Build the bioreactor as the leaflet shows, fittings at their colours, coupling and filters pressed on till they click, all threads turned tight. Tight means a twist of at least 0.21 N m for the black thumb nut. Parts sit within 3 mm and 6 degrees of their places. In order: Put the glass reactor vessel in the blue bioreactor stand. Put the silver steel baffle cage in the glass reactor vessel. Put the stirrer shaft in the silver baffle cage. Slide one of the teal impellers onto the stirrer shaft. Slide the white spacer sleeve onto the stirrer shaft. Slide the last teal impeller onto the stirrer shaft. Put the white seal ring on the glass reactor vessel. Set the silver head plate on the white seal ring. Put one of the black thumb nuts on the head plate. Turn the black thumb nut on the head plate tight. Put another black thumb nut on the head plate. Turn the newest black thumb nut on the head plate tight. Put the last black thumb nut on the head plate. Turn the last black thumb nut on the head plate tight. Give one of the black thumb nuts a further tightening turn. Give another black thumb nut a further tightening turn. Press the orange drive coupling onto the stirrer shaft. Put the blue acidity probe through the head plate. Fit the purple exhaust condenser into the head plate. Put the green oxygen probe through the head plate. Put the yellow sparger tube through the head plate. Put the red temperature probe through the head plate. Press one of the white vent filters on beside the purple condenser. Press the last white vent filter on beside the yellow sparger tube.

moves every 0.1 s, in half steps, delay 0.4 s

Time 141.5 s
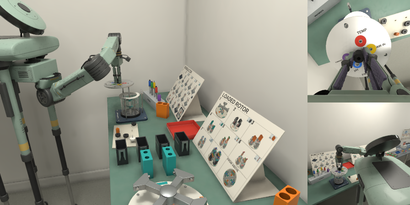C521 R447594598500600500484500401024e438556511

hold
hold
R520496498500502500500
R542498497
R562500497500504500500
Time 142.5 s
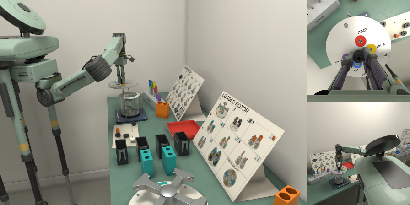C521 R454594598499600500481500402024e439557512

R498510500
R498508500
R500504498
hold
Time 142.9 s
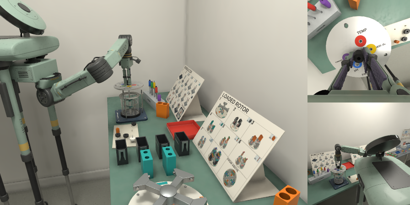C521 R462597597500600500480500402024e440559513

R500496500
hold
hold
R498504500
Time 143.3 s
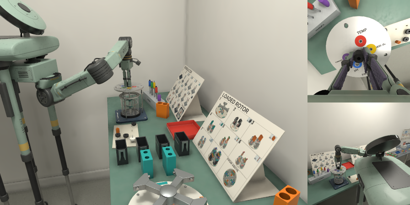C521 R462599597500600500480500402024e440560512

R498510500
R500514498
R500512498
R500512498
R500512500
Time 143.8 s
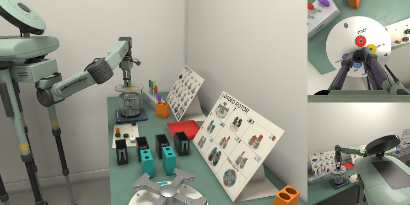C521 R462600597500600500480500402024e440560512

R500510500
R498508500
R498504500
hold
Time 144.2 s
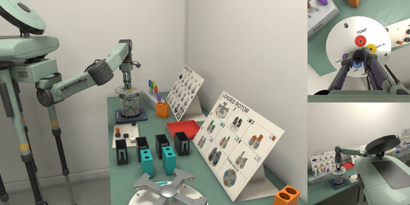C521 R462604597501600500480500402024e440562511

hold
hold
R500506500
R500518500
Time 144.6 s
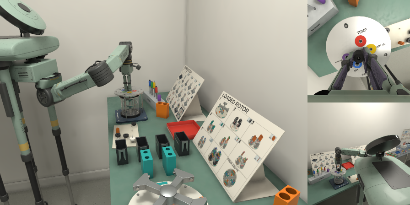C521 R462606597500600500480500402024e441563511

R500524500e506518496
R500520500
hold
R498500500
hold
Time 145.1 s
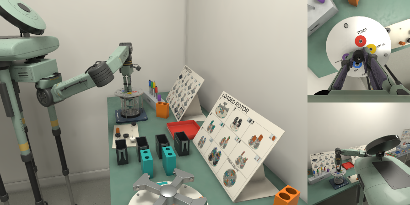C521 R462608597501600500480500402024e441564511

R500496498
R500500500500502500514
R500500500
R500500500500500500500
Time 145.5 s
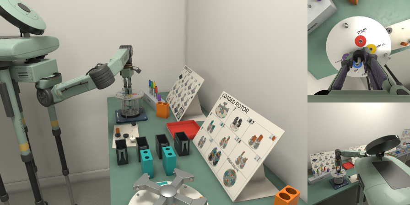C521 R462612597500600500480500402024e442566510

hold
hold
hold
R500476500
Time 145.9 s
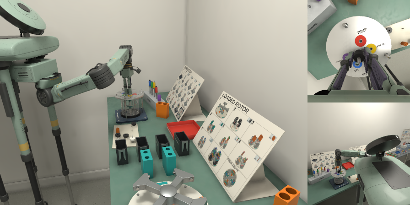C521 R462612597501600500479500402030e442566510

R500452500
R498436498500498500500
R496438490500492500500
R492454464500472500500
R487478440500452500500
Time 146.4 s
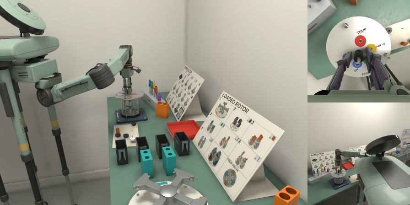C521 R462610597500600500479500402038e442565510

R489500422500440502500
R497514416498432502500e473528430
R509526410498424502500e457512425
R517532412500422500500e455514429
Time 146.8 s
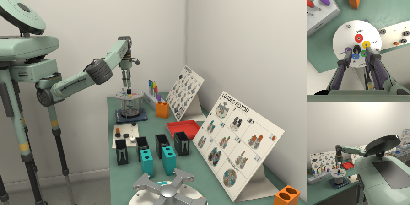C521 R461598594501600500488500401038e439560509

R521540428500436500500e461514442
R521548448500452500500e476518462
R521572462498462500500e486530468
R524594466498466500500e486530470
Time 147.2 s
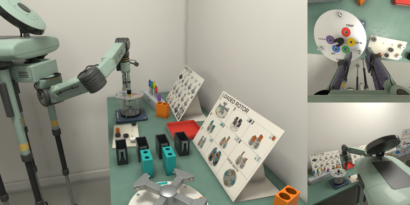C521 R460600577500600500536500407038e433565495

R524606468500470500500e488534474
R522602470500472500500
R518580478500478500500
R512554486500486500500
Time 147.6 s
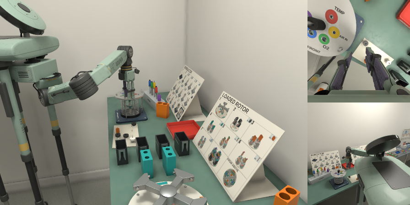C521 R465610565500600500568500427038e427570485

R506528492
hold
hold
hold
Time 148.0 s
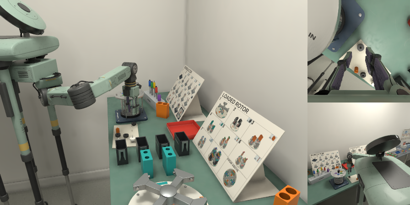C521 R469631559500600500581500442038e426579480

hold
hold
hold
R502516500
R502532500
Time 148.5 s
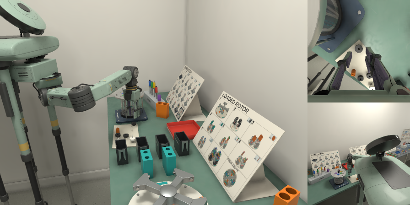C521 R470634557500600500583500444038e425581479

R500548502
R500554502500500498500
R500548500
R500534498
R500516500
hold
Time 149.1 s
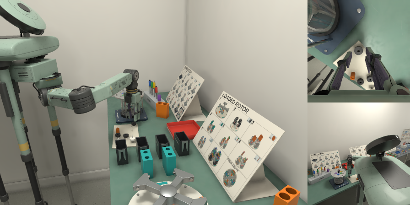C521 R470640558500600500583500444038e426583479

R500500500
R500500500500500500483
hold
hold
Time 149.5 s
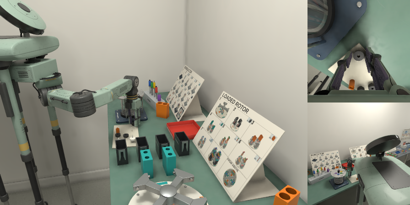C521 R470648558500600500583500444038e426587479

hold
hold
hold
hold
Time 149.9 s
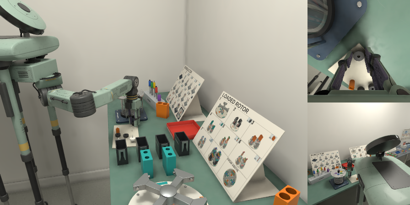C521 R470648558500600500583500444032e426587479

R500500500500500500490
hold
hold
hold
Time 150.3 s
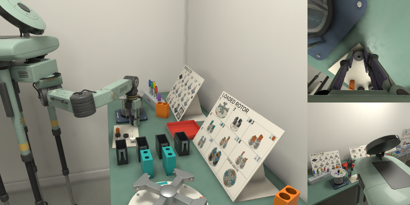C521 R470648558500600500583500444028e426587479

hold
R502472500500496500500
R504442504500490500500
R510410512500474500500
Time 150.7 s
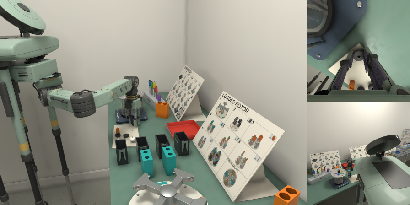C521 R470648558500600500583500444027e426587479

R516394522500452500500
R526388534500426500500
R531390546500404500500e535454556
R531408554498392500500e535450564
R531424556498386500500e537466564
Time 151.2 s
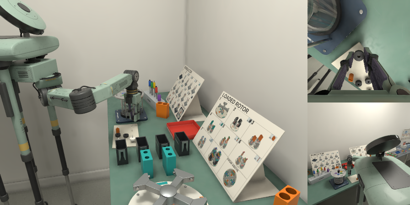C521 R471637559501600500588499452027e426582480

R527444558500384500500e537482562
R523462558500384500500e529478558
R517478558500386500500e525486554
R513486558500386500500
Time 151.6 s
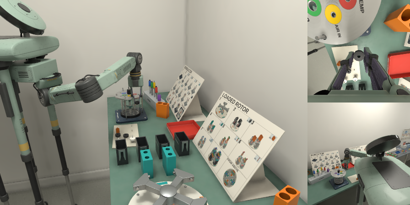C521 R477615567500600500599500512027e433572490

R509492560500386500500e525500552
R505492560500386498500e519488550
R499488562502384498500e519494550
R495488562502386500500
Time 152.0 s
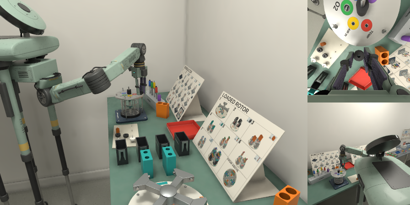C521 R482606579500600500558500581027e439568503

R495492554500402500500
R495496542500426500500
R496496524500458500500
R498498508500484500500
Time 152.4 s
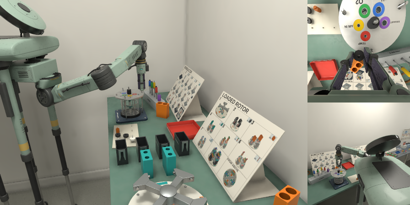C521 R483604592500600500479500598027e444568514

hold
hold
hold
hold
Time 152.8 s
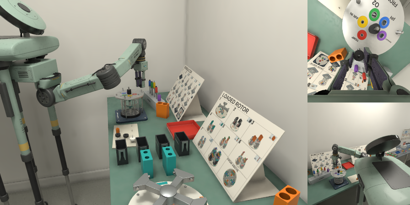C521 R482603601500600500431500573027e447570522

hold
R500512500
R500522500
R500522500
R500516500
R500512500
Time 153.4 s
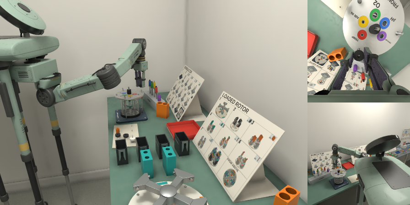C521 R481603601500600500430500571027e447570522

R500512498
hold
R500502500
hold
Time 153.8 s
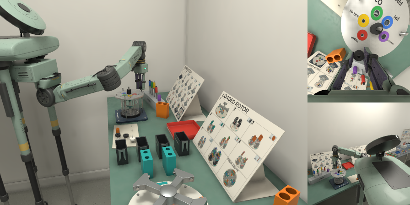C521 R481607601500600500430500572027e448572521

hold
R500510500
R500518502500508500500
R500516502500548500500
R500506502502590498500
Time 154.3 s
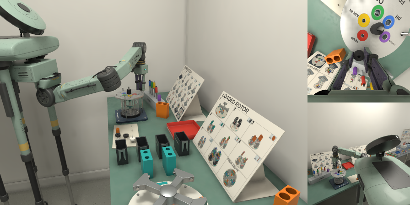C521 R481608601500600500430500572027e448572521

R500502502500612498500
R500502502500618500500
R500502502502618500500
R500502502500618500500
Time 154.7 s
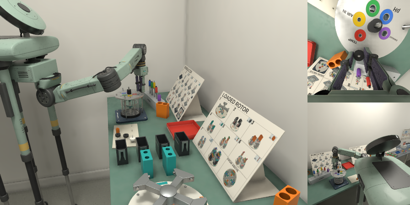C521 R481610601500600500448500585027e448573521

R500502502500618500500
R502502502502618500500
R502502502500618500500
R502502502500618498500
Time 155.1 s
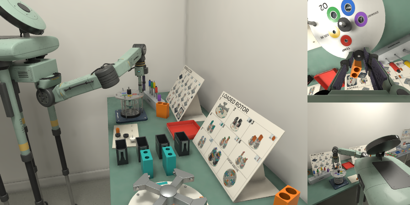C521 R481610601500600500530500596027e446568520

R502502502500618498500e498494502
R502502500500618500500
R502502500500618500500e502508498
R502502500500618498500
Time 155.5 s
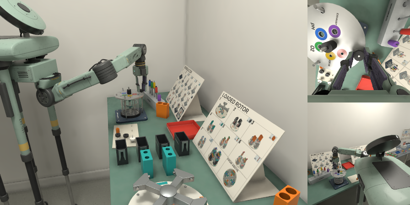C521 R481610601500600500591500541027e444563520

R502502500500618500500e500500500
R500502500500618500500e502504500
R500502500500618500500e502500502
R500502500500618500500e504506500
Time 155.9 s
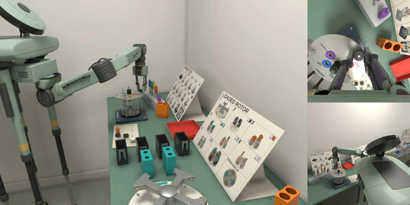C521 R481611601500600500591500458027e443561520

R500502500500620500500
R500502500500618500500e500502500
R500502500500618500500e502504500
R500502500500618500500e500502500
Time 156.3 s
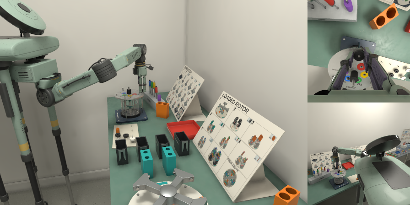C521 R481611601500600500529500404027e443561520

R500502500500618500500e502504500
R500502500500618500500
R498502500500618500500
R498502500500610500500
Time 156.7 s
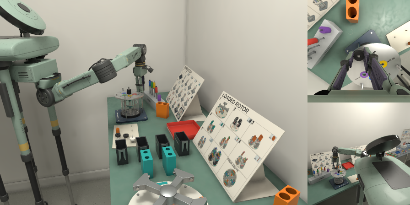C521 R482611601500600500446500416027e443562520

R498502500500572500500
R498502502500528500500
hold
hold
